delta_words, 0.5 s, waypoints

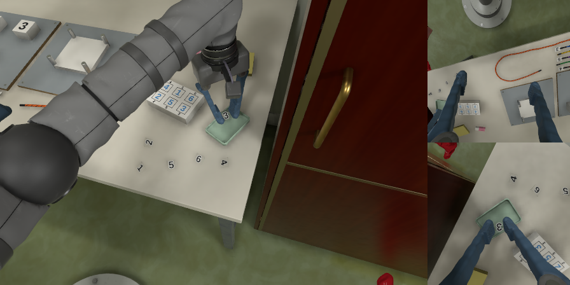R -8 530 365, 4 99 -12, -92 -1 -39, 19. L -411 345 300, 0 100 0, -74 0 67, 124. Camera 582, -6 87 48, 100 7 0

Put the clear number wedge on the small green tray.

R right 1 down 8 near 1 ccw 3 close 18 L right 0
